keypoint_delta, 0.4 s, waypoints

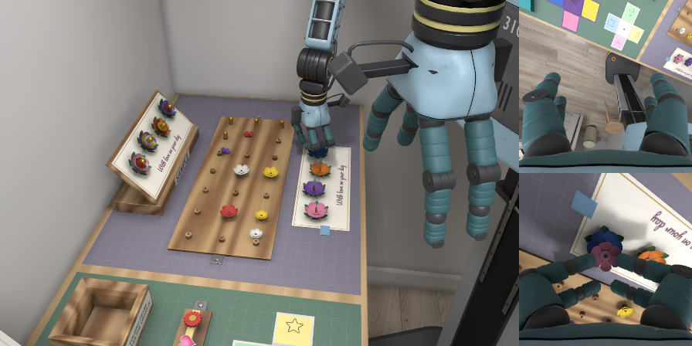R 113 691 969, 0 100 0, 36 0 -93, 20, tips 19 -18 109, 19 19 109, -19 14 107, -19 -14 107. L 137 275 338, 0 100 0, -20 0 98, 112, tips 19 66 131, 19 -66 131, -19 -66 131, -19 66 131. Base. Camera 715, -1 62 78, 100 2 0

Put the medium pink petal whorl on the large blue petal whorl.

R501509502505500486494500513t500502499i500495497m500500500r500500500 L501500500499500500499500500 B500500500
